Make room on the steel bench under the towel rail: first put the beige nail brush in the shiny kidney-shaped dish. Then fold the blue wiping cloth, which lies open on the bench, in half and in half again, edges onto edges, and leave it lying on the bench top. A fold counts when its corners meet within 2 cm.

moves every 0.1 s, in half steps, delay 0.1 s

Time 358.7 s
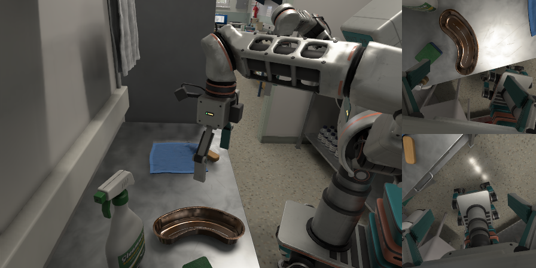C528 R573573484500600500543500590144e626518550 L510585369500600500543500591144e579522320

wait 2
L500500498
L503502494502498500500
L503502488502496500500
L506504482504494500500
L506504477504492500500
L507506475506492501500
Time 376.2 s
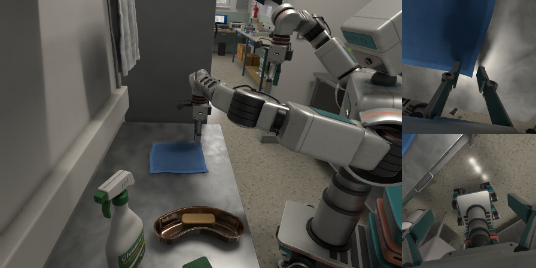C528 R573573484500600500543500590144e625518550 L501634481500600500488500599035e534562404

L500516500
L500516500
L500514500
L500514500
L500516500
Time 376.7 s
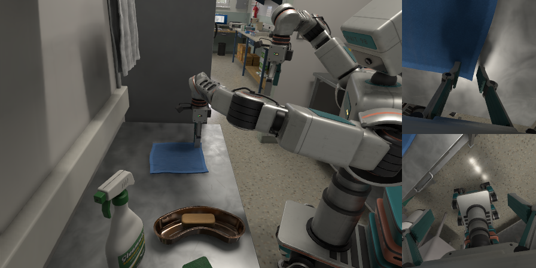C528 R573573484500600500543500590144e625518550 L501637481500600500488500599035e534564404

L500500500
hold
hold
hold
hold
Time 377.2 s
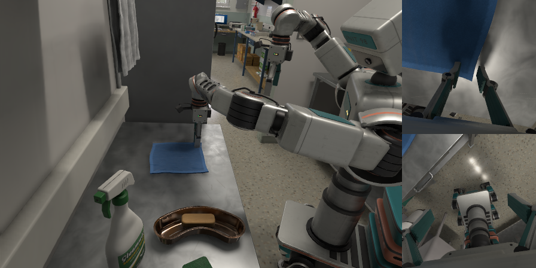C528 R573574485500600500543500590144e625518550 L501637481500600500488500599035e534564404

hold
L500506500
L500510500500500500488
L500510498
L500510496500500500477
L501508494
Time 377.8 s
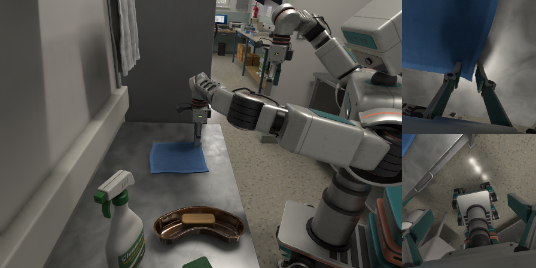C528 R573573484500600500543500590144e625518550 L501637481500600500488500599024e534564404

L501506494500500500493
L501506494500500500494
L501506494
hold
hold
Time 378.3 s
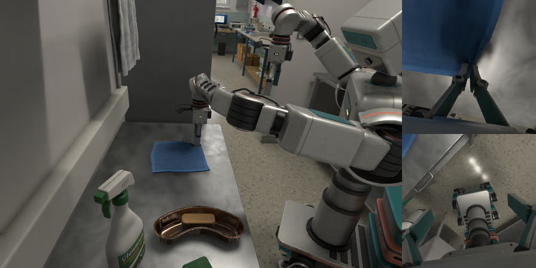C528 R573573484500600500543500590144e625518550 L501637480499600500488500599006e533564402

L500502498
L500494496
L502476484
L501454472
L502438456
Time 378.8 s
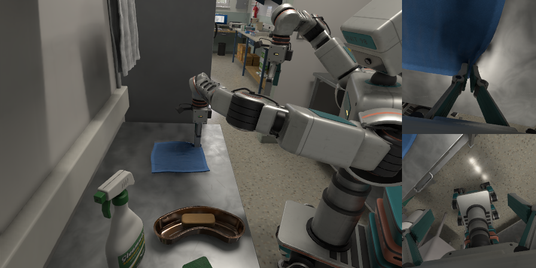C528 R573573485500600500543500590144e625518550 L501634478499600500488500599006e533562400

L505436450500498498500
L504454462
L502476478
hold
L500498498500500500500
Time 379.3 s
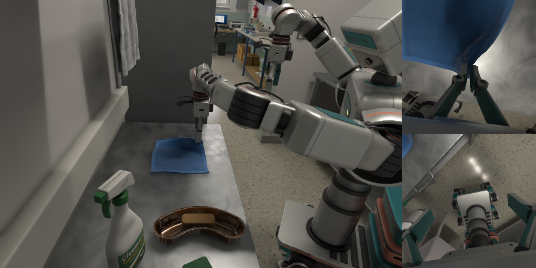C528 R573573484500600500543500590144e625518550 L502626471500600500488500599006e533557393

hold
hold
hold
hold
L501490486
L503478468
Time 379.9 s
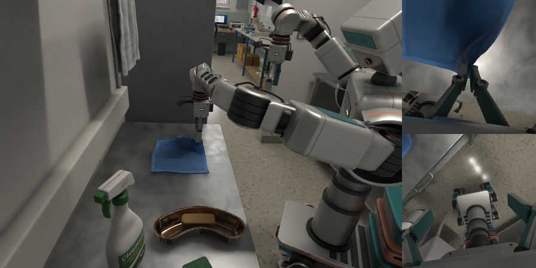C528 R573573484500600500543500590144e625518550 L502625471500600500488500599006e532557392

L503468446
L507464432498498500500
L507472426
L507480426
L507494428
